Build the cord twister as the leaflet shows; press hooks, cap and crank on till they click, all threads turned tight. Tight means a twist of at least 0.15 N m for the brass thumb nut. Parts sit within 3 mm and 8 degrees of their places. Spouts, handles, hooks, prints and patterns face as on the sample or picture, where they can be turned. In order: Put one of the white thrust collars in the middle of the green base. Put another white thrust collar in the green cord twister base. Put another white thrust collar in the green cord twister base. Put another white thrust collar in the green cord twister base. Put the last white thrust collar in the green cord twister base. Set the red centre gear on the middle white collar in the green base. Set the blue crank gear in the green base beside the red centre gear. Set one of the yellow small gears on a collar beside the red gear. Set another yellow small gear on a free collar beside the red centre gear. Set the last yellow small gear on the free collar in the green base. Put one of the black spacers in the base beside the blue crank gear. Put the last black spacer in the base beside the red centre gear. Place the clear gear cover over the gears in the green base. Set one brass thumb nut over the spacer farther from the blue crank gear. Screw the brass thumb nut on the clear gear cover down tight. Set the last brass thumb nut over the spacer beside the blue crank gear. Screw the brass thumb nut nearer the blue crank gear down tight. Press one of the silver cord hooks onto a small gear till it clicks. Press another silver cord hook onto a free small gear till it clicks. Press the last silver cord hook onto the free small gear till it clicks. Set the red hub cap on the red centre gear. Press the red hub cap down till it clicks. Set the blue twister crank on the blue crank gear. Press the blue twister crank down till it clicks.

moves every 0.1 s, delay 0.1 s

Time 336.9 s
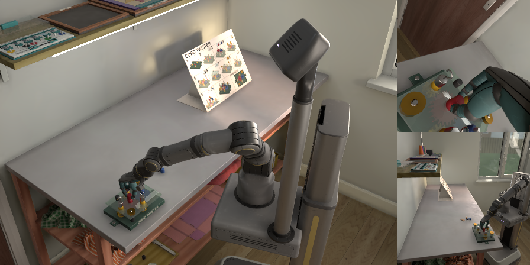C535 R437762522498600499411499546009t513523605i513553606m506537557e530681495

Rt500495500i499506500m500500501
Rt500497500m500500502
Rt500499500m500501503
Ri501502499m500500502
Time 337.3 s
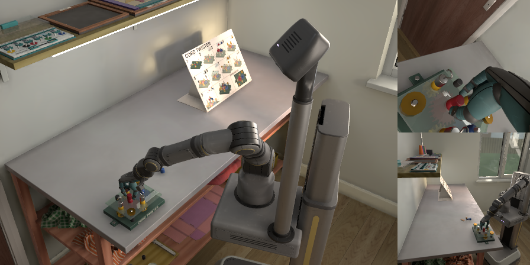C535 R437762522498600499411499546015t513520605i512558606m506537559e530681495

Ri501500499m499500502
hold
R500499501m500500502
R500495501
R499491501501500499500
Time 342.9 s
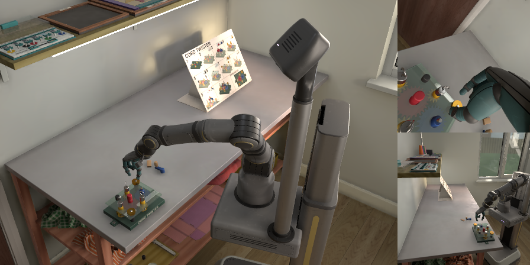C535 R442750541505600495419507559016t513519604i513559605m506537562e530676502

R517500569497516493500
R518500569497516493500
R518503568497516493500
R517507567497516493500
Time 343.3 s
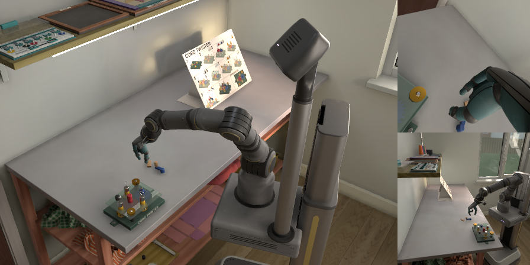C535 R447749564511599489433516572016t512519604i513559605m506537562e522676509

R515520560498514494500
R513532550498511495500e466517520
R509538532499507497500e472516514
R505535517500504498500
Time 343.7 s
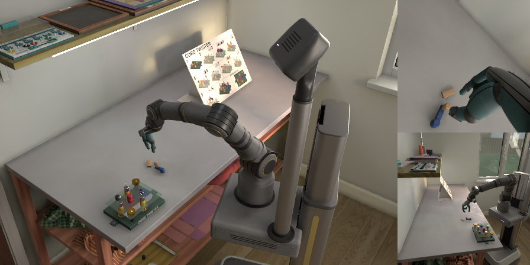C535 R452756583516597484446522581016t512519604i513559605m506537562e511681517

R502523506
hold
hold
hold
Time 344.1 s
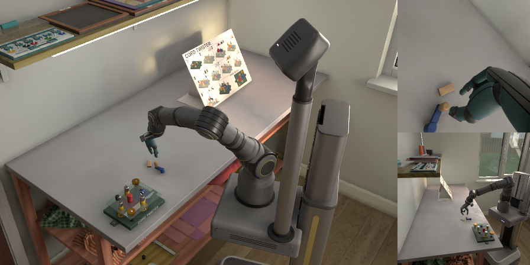C535 R453764586517597484448523582016t512519604i513559605m506537562e508683517

hold
hold
R501506498
R502513496499500501500
R503522495
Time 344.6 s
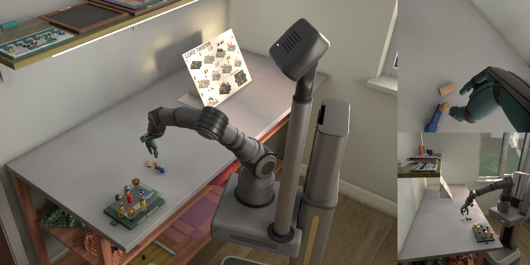C535 R453766585517597484448523582016t512519604i513559605m506537562e508683517

R504525495
R504523496
R503518497
R502510499
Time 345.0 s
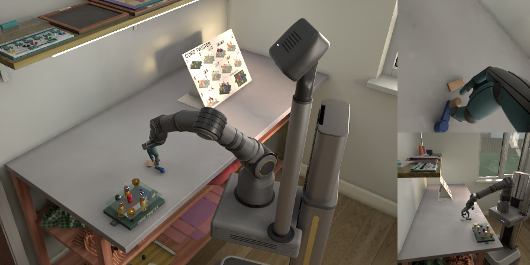C535 R455774583516597483448523582016t512519604i513559605m506537562e506684518

hold
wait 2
Rt500503500i500498500
Rt500505500i500496500
Rt500505500i500496500
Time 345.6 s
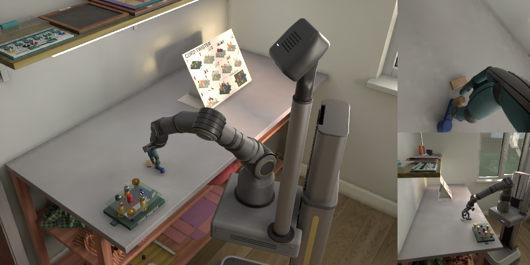C535 R455774583516597483448523582013t513522604i513558605m506537562e506684518

Rt500505500i500495500
Rt500504500i500495500
Rt500504500i500495500
Rt500504500i500495500
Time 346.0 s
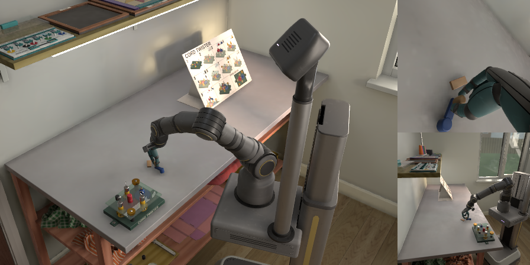C535 R455774583516597483448523582006t513526605i513552605m506537562e506684518

Rt500499500i501495500
Rt500503499i500496499
Rt501508497i501493497m500500498
Rt501513496i501491496m500500497
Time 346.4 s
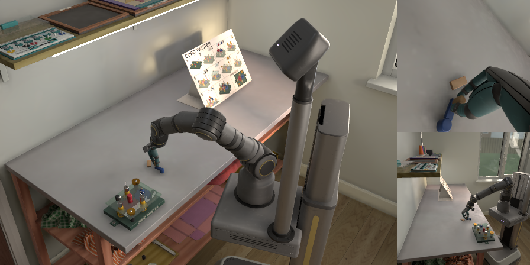C535 R455774583516597483448523582004t513526604i513550605m506537562e506684518

hold
R500499500i502490497m500500497
R500493500500499500500
R499485498500498500500m500500497
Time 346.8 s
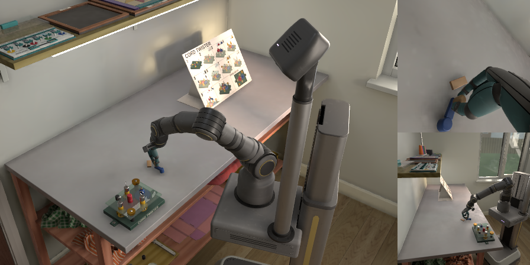C535 R455774583516597483448523582003t513528604i514550605m506537558e506684518

R497480491499492502500
R495478483499486504500
R494480476499481505500m500500498
R493483473499478506500
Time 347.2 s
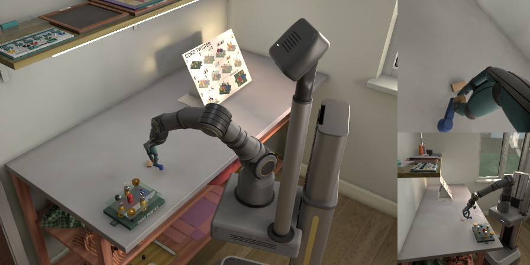C535 R453767578515598485437521574003t513528604i514550605m506537556e513678518

R492486472499477505500
R492488471499476505500t502510497m500500498
R492489471499476505500
R492490471499477506500
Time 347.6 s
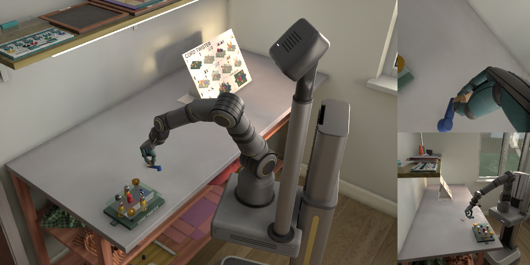C535 R451763569513598488418517554003t513528604i514550605m506537554e522672523

R492489471499477506500
R492490471500477505500
R492489471500476505500
R492490472500476505500
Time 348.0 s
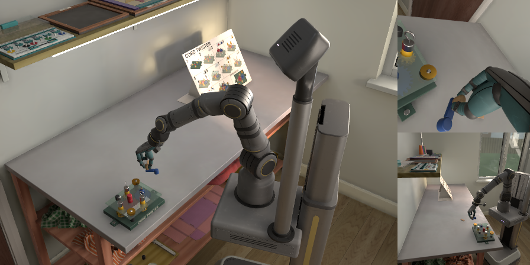C535 R448760559510599491405512530003t513528604i514550605m506537553e529669528

R492489472500476505500
R492490471500477504500
R492490471500477504500
R492490471501477504500
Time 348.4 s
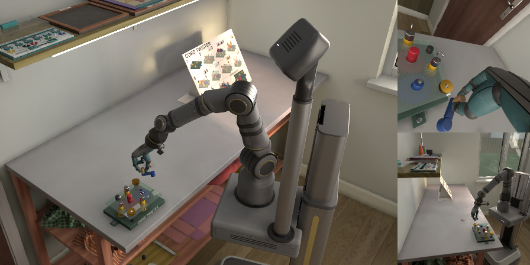C535 R445756548506600493400506500003t513528604i514550605m506537553e531668530

R492490471501476504500
R492490471501476504500
R492490471501476503500
R492491472501476503500
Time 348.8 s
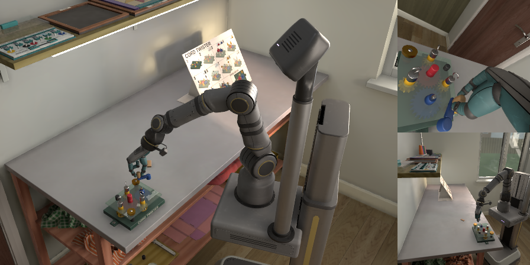C535 R443753539504600496403503476003t513528604i514550605m506537553e531668531

R492493472501477503500
R493496473501478503500
R494500478501482502500
R496504484501487502500e490504493
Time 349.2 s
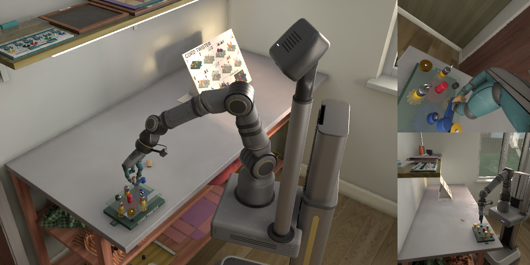C535 R441751530501600499412500452003t513528604i514550605m506537553e529668530

R497505491501492501500
hold
R500501500500499500500
hold
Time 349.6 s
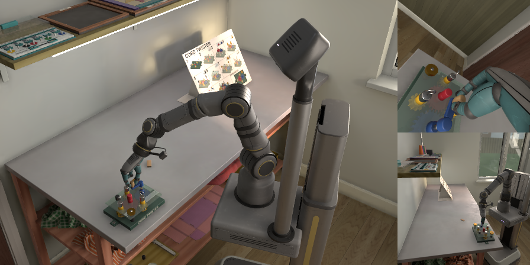C535 R440753527500600500416500446003t513528604i514550605m506537553e527669528

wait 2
R501503501500499501500
R501506501501498503500
R502508501
R501509501501499502500
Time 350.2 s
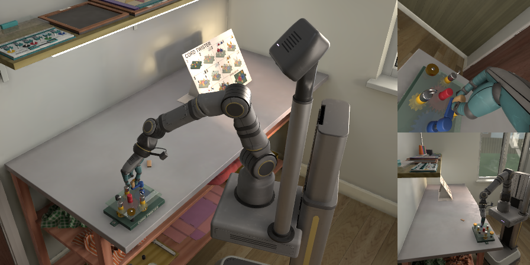C535 R440754527499600500417499445003t513528604i514550605m506537553e527669528

R501509501
R500510501
R500507501
R500504501
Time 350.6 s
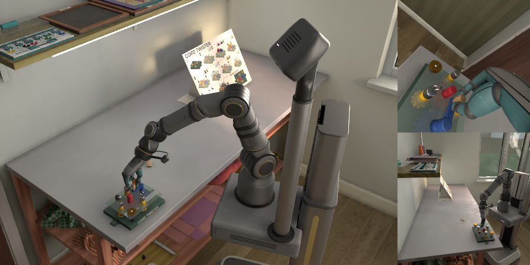C535 R440757528497600500417498444003t513528604i514550605m506537553e526670528

hold
hold
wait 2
Rt501505499i500495499
Rt500499500i500499500
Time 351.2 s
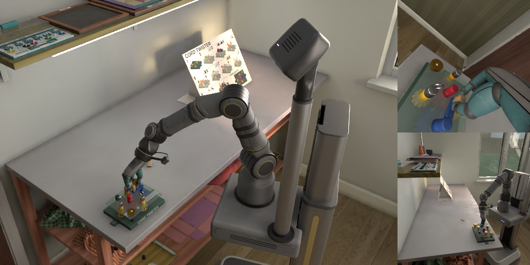C535 R440758528497600500417498444003t513528604i514550605m506537553e526670528

Ri500501500
Rt500498500i500501500
Rt500498500i500502500
Rt500497500i500503500
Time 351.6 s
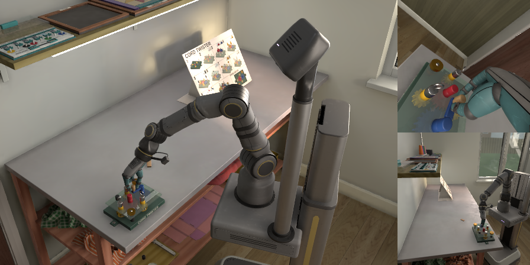C535 R440758528497600500417498444006t513526604i513553606m506537553e526670528

Rt500495500i500506499m500500503
Rm500500505
Rm500499506
Ri499501500m500500505
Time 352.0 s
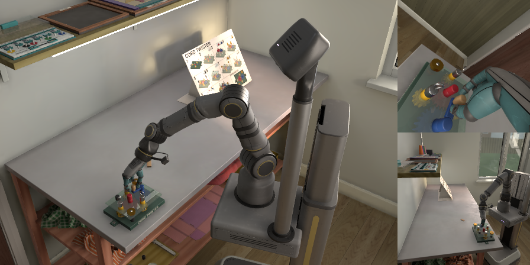C535 R440758528497600500417498444013t513522604i513558605m506537557e526670528

R500495501m500500504
R500488501
R503482504
R509481510500500499500m499500501
